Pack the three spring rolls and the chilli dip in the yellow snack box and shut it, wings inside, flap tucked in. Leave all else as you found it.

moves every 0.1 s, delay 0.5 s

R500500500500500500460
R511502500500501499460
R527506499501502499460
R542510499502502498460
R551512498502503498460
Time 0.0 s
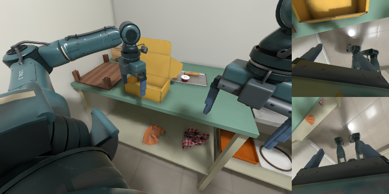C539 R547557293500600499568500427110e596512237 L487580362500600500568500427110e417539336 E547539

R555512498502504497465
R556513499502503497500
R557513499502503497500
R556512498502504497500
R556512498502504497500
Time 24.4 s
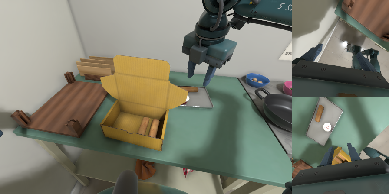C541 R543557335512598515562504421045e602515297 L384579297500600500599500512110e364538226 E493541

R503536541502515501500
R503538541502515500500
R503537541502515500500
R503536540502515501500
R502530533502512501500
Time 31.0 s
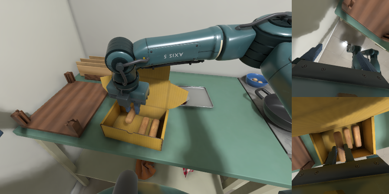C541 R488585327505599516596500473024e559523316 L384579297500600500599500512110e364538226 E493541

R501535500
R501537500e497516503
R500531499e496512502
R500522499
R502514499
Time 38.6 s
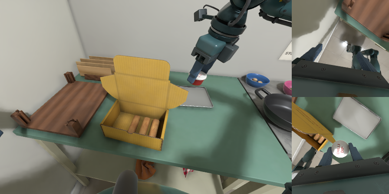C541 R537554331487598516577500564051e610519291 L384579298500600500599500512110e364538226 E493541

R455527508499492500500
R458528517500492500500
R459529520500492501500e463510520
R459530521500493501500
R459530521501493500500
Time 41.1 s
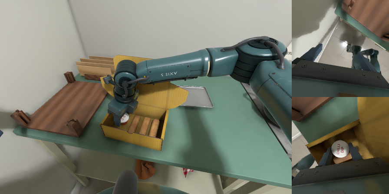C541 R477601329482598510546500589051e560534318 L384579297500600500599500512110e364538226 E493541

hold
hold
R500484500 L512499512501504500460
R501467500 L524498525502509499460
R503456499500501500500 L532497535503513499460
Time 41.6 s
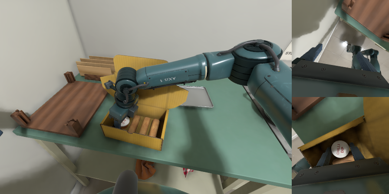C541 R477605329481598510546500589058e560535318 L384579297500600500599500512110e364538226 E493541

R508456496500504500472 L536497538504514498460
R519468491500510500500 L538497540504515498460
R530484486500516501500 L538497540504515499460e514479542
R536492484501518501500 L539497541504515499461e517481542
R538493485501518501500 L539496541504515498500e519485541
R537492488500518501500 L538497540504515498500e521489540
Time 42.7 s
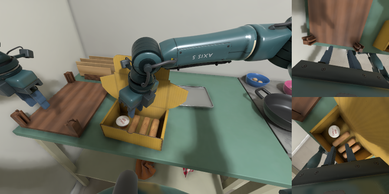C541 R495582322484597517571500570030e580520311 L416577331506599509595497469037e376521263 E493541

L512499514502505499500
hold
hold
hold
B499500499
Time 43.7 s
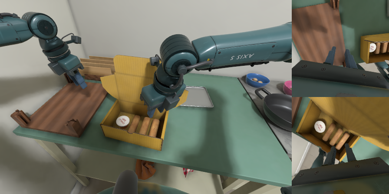C541 R508580320487597520584500554030e590519307 L437575353512598514583498444030e390520281 E493541

B476532479
B475533478
B476531478
B478529480
B482524484
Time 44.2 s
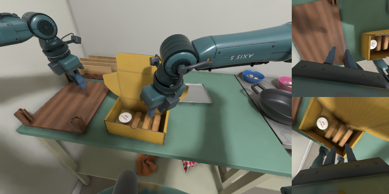C541 R508580320486597520584500554030e588519305 L437575353512598514583498444030e389520280 E493541

B487517488
B493510493
hold
hold
hold
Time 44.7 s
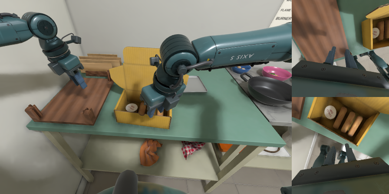C541 R508580320487597520584500554030e589519306 L437575353512598514583498444030e389520280 E493541

hold
hold
hold
R512499510 L509499512501504500500
R525497520 L518499524502508499500
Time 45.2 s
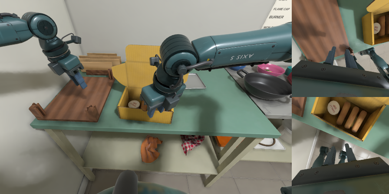C541 R508580320487597520584500554030e589519307 L437575352512598514583498444030e390520281 E493541

R535496527 L526499533503512499500
R538495530 L528498536503513499500
R539495532 L524499530503511499500
R541495533 L518499523502508499500
R540494532e519503484 L509499512502504499500
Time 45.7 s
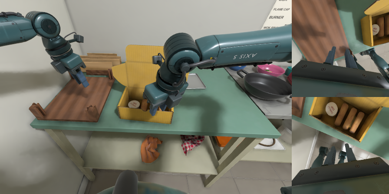C541 R513579324486597520584500554030e595521305 L441575358514598515579498439030e394521285 E493541

R541494532501500499500 L503500504
R540494532
R539495531500501499500
R532496526 L500500500
R523497519
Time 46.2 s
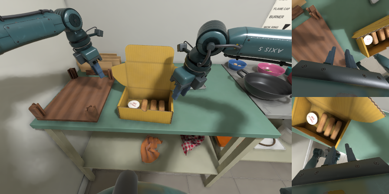C541 R534576341486597520584501554030e608525295 L452574371518597516567500426030e408524295 E493541

R513498510
hold
hold
hold
hold
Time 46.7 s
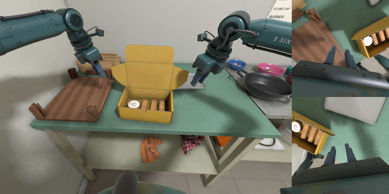C541 R553574355487597520584501554030e612527292 L452574372518597517567500426030e408524295 E493541

R489500504 L511500502
R478501508 L522500504e517496507
R475501510 L526500505
R476500511 L525499505
R478499511e482494514 L523500504
R480500509500501500500e484493511 L520501503500499500500
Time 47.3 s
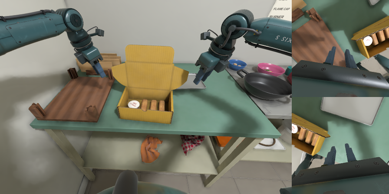C541 R553574356487597520585500553030e612527292 L452574372518597517568500426030e408524295 E493541

R487500501501505500500 L513500498500495500500
R492500493501510500500 L506500492500490500500
R496500491500514501500 L501499491500486500500
R496500491500517501496 L502499491500483500496
R496500492500518501500 L503499491500482500500
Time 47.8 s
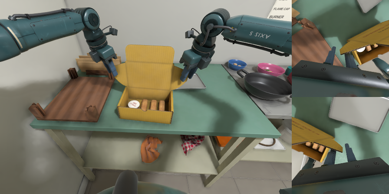C541 R541574362487597520585500553030e603525300 L465574374518597517568500426030e418524299 E493541

R495499492500518501495 L504499490500482499496
R494499491500518500500 L505500490500482499500e498489496
R493500491500518500496 L505499490500482500496
R491500491500517501500 L507499489500483500500
R490500491500516501494 L508499488500483500494
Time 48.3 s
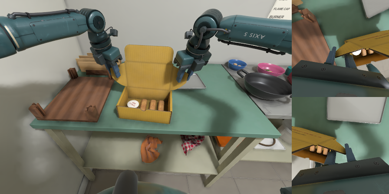C541 R537574358493597523596500528028e601523301 L467574370512597521585501447027e416520297 E493541

R489500491500514500500 L509500488500486500500
R488500492500511500493 L509499490500490500493
R487500493500506500500 L511499491499494499500
R487500495500504500495 L511500492499496500495
R486500498500503500500 L513500494500497500500
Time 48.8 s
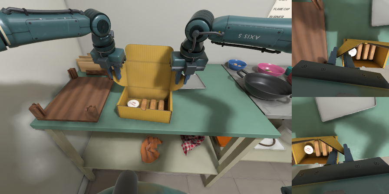C541 R533574354501597524600500496016e597521303 L470574364505597524597500477016e416516296 E493541

R488500499 L511500496
R492500500 L508500498
R497500500500501500500
L501499500500499500500
hold
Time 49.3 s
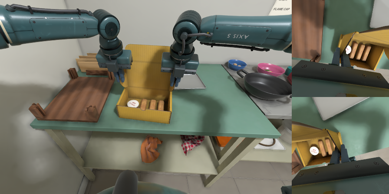C541 R526574351504597524599500484005e592519306 L476574360503597524599500489005e419514296 E493541

hold
L500500500
hold
hold
R500500500500500500497 L501500500500501500497
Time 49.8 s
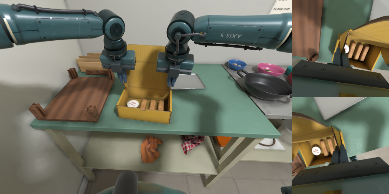C541 R525574351504597524598500483004e590519307 L478574359502597524600500491003e420513296 E493541

hold
L501500500500500500500
R499500500500499500507 L501500500500500500507
hold
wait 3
R498504496508500499500 L499504496508500499500
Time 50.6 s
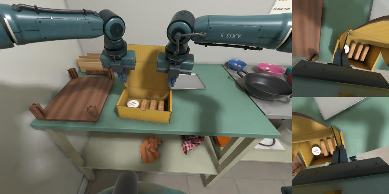C541 R525574351505597524598500483002e590519307 L478574359502597524600500490002e420513296 E493541

R498508492516500498500 L499508492516500498500
R498510490519499498500 L498510490519500497500
R498511491519499497500 L499511491519500497500
R498511492519500497500 L499512493519500498500
R498512492519500497500 L499513493519500498500
R498513493519500497500 L499514494519500498500
R499513494519499497500 L499514495519500498500
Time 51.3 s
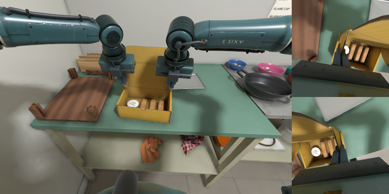C541 R524576349506593535598500483003e591519306 L478576358504593536600500491003e415512294 E493541

R499513495519499497500 L499514497519500498500
R498512496518500498500 L499513498518500498519e498523507
R498507498511500499500 L500508500512499498500e499514505
L500503501
hold
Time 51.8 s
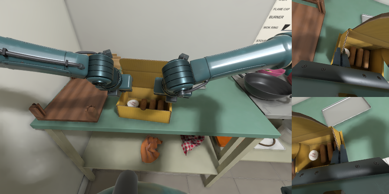C541 R524583345512572569598500482003e588521308 L477583353509572569599497490003e407514291 E493541

hold
hold
L499497493495501502500
L497495485489502503500
L496492479485503504500
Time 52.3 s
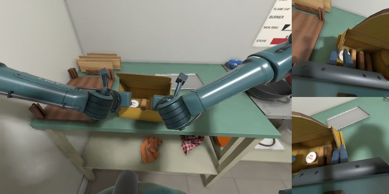C541 R523587343514556581599501483003e582524311 L477588352512556582599496489022e406521293 E493541

R500501500501500500500 L497491477483503504500
L500490477483503504500e502473488
R500500500 L502488480482502504518e506475490
L507485484482501504500e510479494
L512483488481501503500e514485499
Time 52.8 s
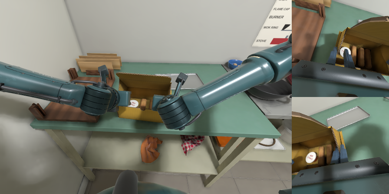C541 R523587343514557581599501483003e583524311 L476586346511567573599498487022e404515290 E493541

L514483489481500503500
L515483491481500503500
L518488498481500503500
L522493506482500502500
L521498510484500502500
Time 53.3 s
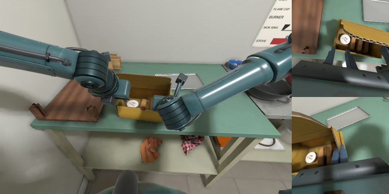C541 R523587343514556582599501483003e582524312 L478578337507588548599501484040e408503285 E493541

L517501509487500502500
L510507504492500501500
R500500500501499500519 L503512500497500500500
L499510500499500500500
R499500499500500501500
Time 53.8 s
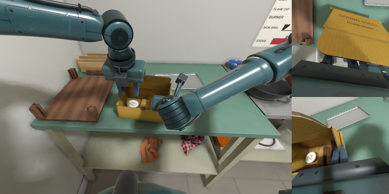C541 R523587343514556582599501483003e582524311 L487572337503598519599500484040e418504291 E493541

hold
hold
hold
R500500499499500500500 L500502499
R500498491495500501500 L499504497e500497498
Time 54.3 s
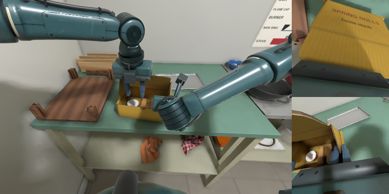C541 R523587343514556582599501483021e582524312 L491576338502600509599500483040e426509296 E493541

R499495481490499501500 L499506495
R498493474485499502500
R501493473482500502500
R512494481482501502500 L499501500
R523494492482501503500
R529495498482500503500 L500501500
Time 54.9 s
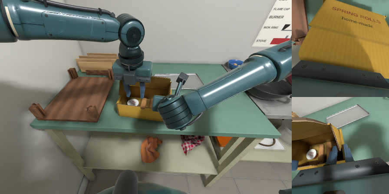C541 R523585339512562577599501484022e584523311 L491577337502600509599500484040e425508295 E493541

R530495502481500503500 L500502499
R526497511482500503500 L499511492503500499500
R521500522482500503540 L497521484506500499500
R514504535483500502540e499503502 L497528482507500499500
R509507544483500502540e488503512 L498531484507500499500
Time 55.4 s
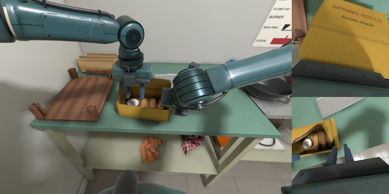C541 R531582331509585552599500483022e599521301 L490577337501600509599500484040e425508295 E493541

R507508548484500502540e479505519 L498532487507500499500
R505508549485500502540e472506523 L498530490507500499500
R499508547486500502537 L499519495
R491508543487500501500 L500505499
R475510532491500501500 L501489504497500501500
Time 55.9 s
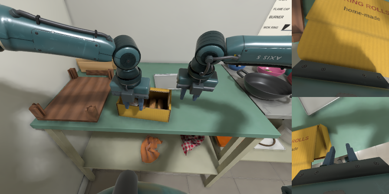C541 R541582342504597524599500483040e606523296 L490586330503598517599500484040e422508294 E493541

R458512519 L501475508495500501500
R450512512 L501468511493500501500
R450511508 L502467513492500501500
R457510504 L503471514492500501500
R467508500 L503478513494500501500e510497501
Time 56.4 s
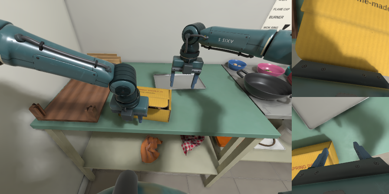C541 R537587367499600495599501483089e584529312 L489595327504597523599500483040e422509295 E493541

R476505497500500500500 L502487508497500501500
R481504494
R489503494
hold
L499501501
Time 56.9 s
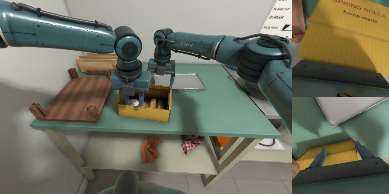C541 R514593371499600495599500483090e563533317 L490579334502599510599500484040e424507294 E493541

R500500499
L499502501
L498508502504500499500
L497516503510500499500
L497522506514500498500
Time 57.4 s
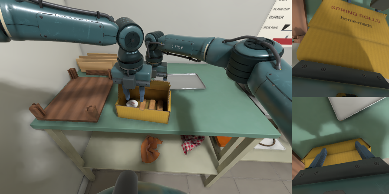C541 R508594370499600495599500483090e560533318 L490577335502599510599500483040e424507294 E493541

R500501499 L498525511516500498500
L499524514517499498500
L500521516516499498500e506499501
L500517517516498498500
L500514518517498497500
L501513519517499497500
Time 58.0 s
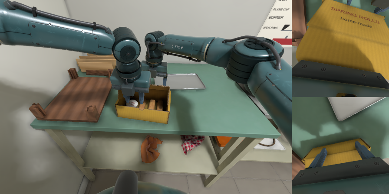C541 R509594371499600496598500482090e560533318 L490582336505596527598500482040e421506293 E493541

L502512520517499497500
L504511523517499497500
L504510525517499497500e508521511
L504507523514499498500
L503505517510499499500
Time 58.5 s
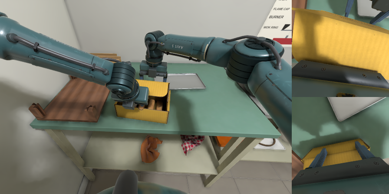C541 R508594370499600496598500482090e559533318 L491590342510584554598500482040e423506293 E493541

L500501503501500500500
L497498488491500502500
L496493480487500503500
L496489475486500503536e498473488
L496480471489500502500e496469484
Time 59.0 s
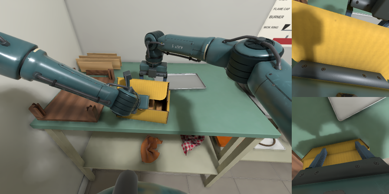C541 R508594370499600495599500483090e559533318 L493595355514561578598500482040e426517299 E493541

L495469467493501502500e491467480
L492465463497505505500e488466476
L490466462499510509500e487466472
L490469465501513511500e488470471
L491472471502514512500e490474472
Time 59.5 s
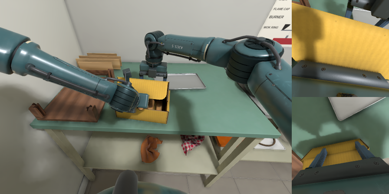C541 R508594369499600495599500483090e560533318 L491592347512573567598500482047e424506294 E493541

L494475486503514512500e494480477
L498478502503514512500
L499480510504514512500
L499480512504514512500
L500484510504511510500
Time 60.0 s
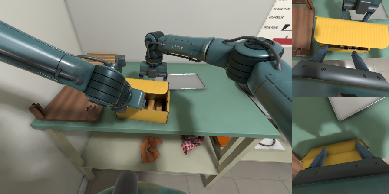C541 R508594369499600495599500483090e560533318 L486574329511576564594513468076e418490280 E493541

L500488508503508507500
L500493505501505504500
hold
hold
hold
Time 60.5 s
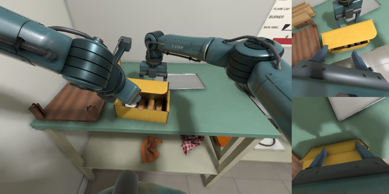C541 R508594369499600495599500483090e560533318 L485563331512574566577535447076e416484273 E493541

L500495506502503502500
L501490512504506505500
L502492517505507507500e506497500
L504498518506508507500
L504503516506507506500
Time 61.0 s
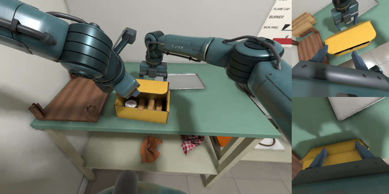C541 R508594369499600495599500483090e560533318 L485560332512573567572540443076e416484273 E493541

L503508512505505505500
L504518508506506507500
L505527506508509509500
L505524508508510511500
L505516510507509510500
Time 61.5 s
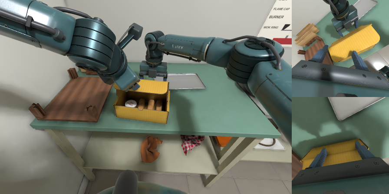C541 R508594369499600495599500483090e559533318 L486558340513569571560552439076e418484273 E493541

L503517507505504504500
L499523503502498497500e503517516
L496525500500493491500e497520516
L495522500498490487500
L494517500496488486500
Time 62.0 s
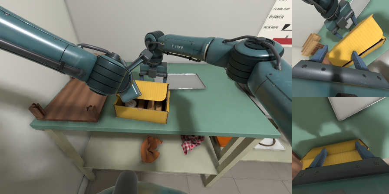C541 R508594370499600495599500483090e560533318 L489568344514562578542567439076e424488281 E493541

L494512498494488486500
L494509496492488487500
L494507495492489488500
L496504497495493493500
hold
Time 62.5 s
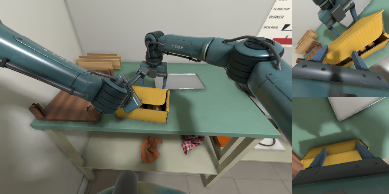C541 R508594370499600495599500483090e560533318 L488579345514560579556560444076e423499289 E493541

hold
R500500500500500500500 L498506498493498500500
L496512495486497501500e504494498
L495515492483497501500e505493498
R500498500 L496516490484498502500
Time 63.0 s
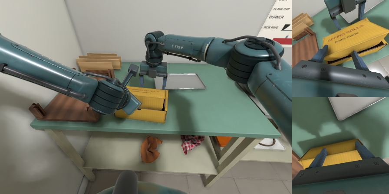C541 R508594370499600495599500483090e560533318 L486582343514565574572545447076e418503290 E493541

R498486504 L498515492489499502500
R500471506 L499514495493500501500
R514466498502500500500 L499512498
R528468489504500499500e538476492 L500511499
R531474487e539479489 L501509499
